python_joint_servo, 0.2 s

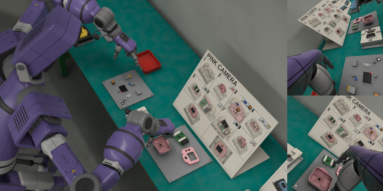R joints 82 88 -38 124 74 -67 33, 477 -342 106, 0 -1 -100, 100 8 0, 66, tips 15 -10 124, 15 99 125, 6 44 74, -10 40 66. L joints 138 49 -96 109 91 -54 13, 535 83 116, 0 0 -100, -64 76 0, 65, tips 15 10 124, 15 -98 126, 6 -43 75, -10 -40 66. Torso joints 293. Base. Camera -6 -1117 1437, 30 57 -76, 89 -46 0
right.servo_j([1.428, 1.542, -0.661, 2.160, 1.296, -1.163, 0.582])
right.gripper.move(0.066)
right.move_thumb(0.015, -0.010, 0.124)
right.move_index(0.015, 0.099, 0.125)
right.move_middle(0.006, 0.044, 0.074)
right.move_ring(-0.010, 0.040, 0.066)
left.servo_j([2.400, 0.852, -1.684, 1.911, 1.592, -0.938, 0.224])
left.gripper.move(0.065)
left.move_thumb(0.015, 0.010, 0.124)
left.move_index(0.015, -0.098, 0.126)
left.move_middle(0.006, -0.043, 0.075)
left.move_ring(-0.010, -0.040, 0.066)
torso.move(0.293)
base.move(0.000, 0.000, 0.000)

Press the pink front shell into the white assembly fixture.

right.servo_j([1.374, 1.563, -0.700, 2.172, 1.248, -1.074, 0.605])
right.gripper.move(0.055)
right.move_thumb(0.015, -0.002, 0.124)
right.move_index(0.015, 0.094, 0.126)
left.servo_j([2.397, 0.853, -1.685, 1.912, 1.587, -0.935, 0.225])
left.gripper.move(0.050)
left.move_thumb(0.015, -0.002, 0.124)
left.move_index(0.015, -0.086, 0.119)
left.move_ring(-0.010, -0.040, 0.067)
